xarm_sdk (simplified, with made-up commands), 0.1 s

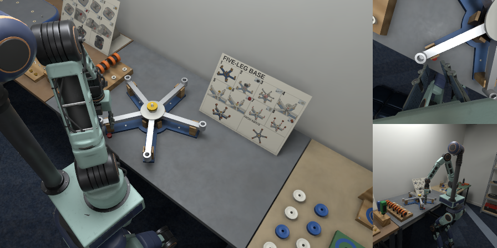R 201 299 102, 1 0 -100, 81 -59 0, 37. Base. Camera -66 -431 1091, 43 41 -80, 73 -68 4
arm.set_servo_cartesian([201.3, 298.7, 102.3, 179.8, -0.4, 54.1])
arm.set_gripper_position(231)
base.move(0.0, 0.0, 0.0)

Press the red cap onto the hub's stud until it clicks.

arm.set_servo_cartesian([200.3, 298.5, 70.3, 180.2, 0.1, 55.1])
base.move(-0.1, -0.1, 0.0)
